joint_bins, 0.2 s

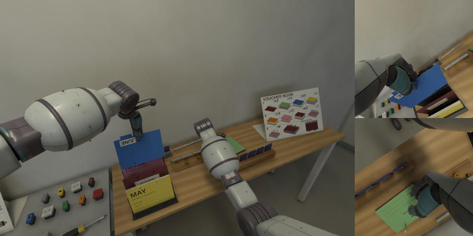R joints 50 6 7 75 -15 -102 -120, 774 -442 77, 25 -78 -58, -17 55 -82, 30, tips 21 33 154, 34 83 155, 9 83 154. L joints 116 24 -102 85 76 -70 56, 811 -11 356, -13 9 -99, -98 15 14, 0, tips 22 -49 152, 33 -67 153, 9 -64 154. Torso joints 534. Base. Camera 187 51 822, 77 -32 -55, -45 -89 -10

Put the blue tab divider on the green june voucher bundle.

127 130 129 121 130 136 129 64 128 128 128 128 128 128 128 128 128 131 127 129 131 125 127 128 0 128 128 128 128 128 128 128 128 128 128 128 128 128
